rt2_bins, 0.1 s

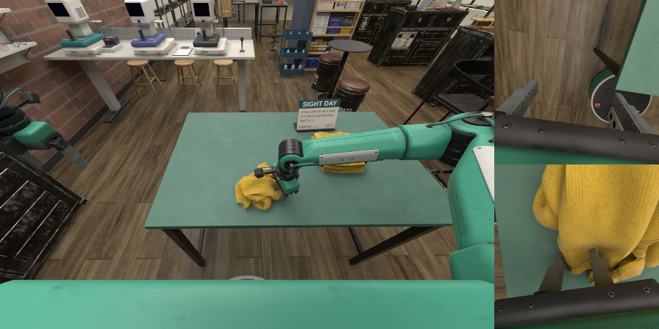R 473 -124 19, 0 0 -100, 94 34 0, 37. L 437 511 227, 0 0 -100, 0 -100 0, 110. Base. Head 0 49. Camera 132 2 575, 66 0 -75, 0 -100 0

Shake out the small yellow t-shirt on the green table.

0 128 128 128 128 128 128 193 128 128 128 128 128 128 0 128 128 128 128 128
